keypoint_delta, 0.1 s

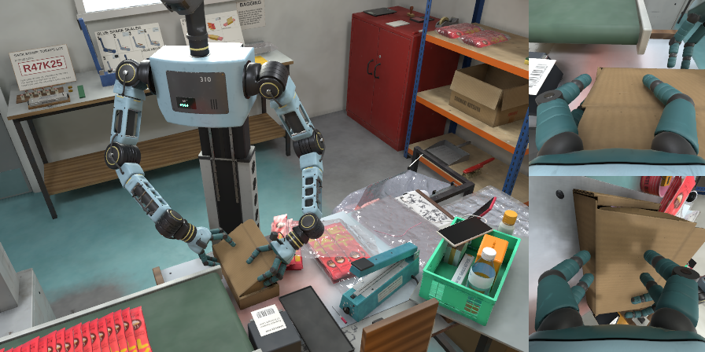R -189 1035 1091, 67 72 15, 61 -66 44, 70, tips 19 -43 131, 19 43 131, -19 43 131, -19 -43 131. L -65 1023 984, -78 50 -37, -42 1 91, 67, tips 18 42 132, 19 -41 131, -19 -41 131, -19 41 131. Base. Camera 1114, -3 56 83, 100 5 0

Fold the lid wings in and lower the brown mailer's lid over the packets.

R510503498493502496493514493t500499500i500500500m500500500r500500500 L500501500498499504501499496t500500500i500500500m500502501r500500500
